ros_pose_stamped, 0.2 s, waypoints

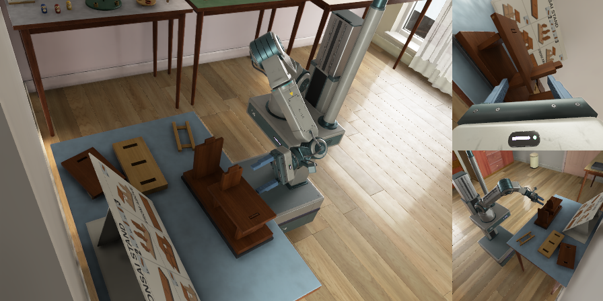R 481 402 121, 98 6 -20, 21 -33 92, 83. Base. Camera 1017 955 939, -42 -59 -69, -87 47 14
pose: {position: {x: 0.4805, y: 0.4020, z: 0.1206}, orientation: {x: 0.620, y: 0.465, z: 0.528, w: 0.347}}
gripper: {position: 0.0832}
base: {forward: 0.0000, left: 0.0000, turn_left: 0.000}

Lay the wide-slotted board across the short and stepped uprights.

pose: {position: {x: 0.4809, y: 0.4022, z: 0.1418}, orientation: {x: 0.716, y: 0.384, z: 0.531, w: 0.243}}
base: {forward: -0.0001, left: 0.0000, turn_left: 0.000}
